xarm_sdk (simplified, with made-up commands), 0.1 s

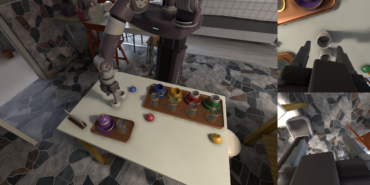R 278 -474 1098, 0 0 -100, 0 -100 0, 94. L 528 105 890, -1 0 -100, 7 -100 0, 66. Base. Camera 732 551 1433, -44 -50 -74, -72 69 -4
right.set_servo_cartesian([277.8, -474.3, 1098.4, -179.9, 0.1, 0.0])
right.set_gripper_position(850)
left.set_servo_cartesian([528.4, 104.9, 890.1, -179.9, 0.6, 4.0])
left.set_gripper_position(601)
base.move(0.0, 0.0, 0.0)

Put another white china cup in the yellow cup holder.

right.set_servo_cartesian([277.8, -474.3, 1098.3, -179.9, 0.1, 0.0])
left.set_servo_cartesian([527.4, 104.6, 878.3, -179.9, 0.6, 4.0])
base.move(0.2, -0.1, 0.0)
